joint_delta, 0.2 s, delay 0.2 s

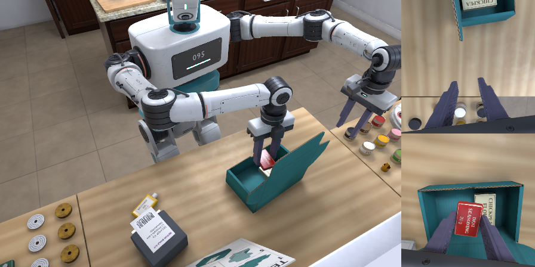R joints 103 6 -94 76 -83 90 -98, 501 11 121, 10 -3 -100, 22 97 -1, 47. L joints 107 28 -96 51 -79 101 -67, 599 267 187, 0 0 -100, -100 2 0, 40. Torso joints 341. Base. Camera 802 -448 826, -54 37 -75, 58 82 -1

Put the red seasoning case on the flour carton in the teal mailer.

R483412506363487490334497 B500500500
